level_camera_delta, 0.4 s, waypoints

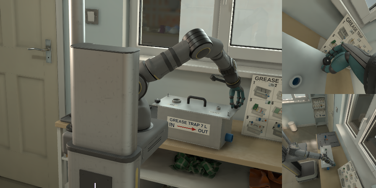R 438 523 1670, -1 100 -2, 75 2 66, 29, tips 12 18 104, 18 60 105, 3 59 105. Base. Camera 692, 1 28 96, 100 -3 0

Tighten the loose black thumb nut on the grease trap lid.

R503498499502407501498t501502500i499498500m500499500 B500500500
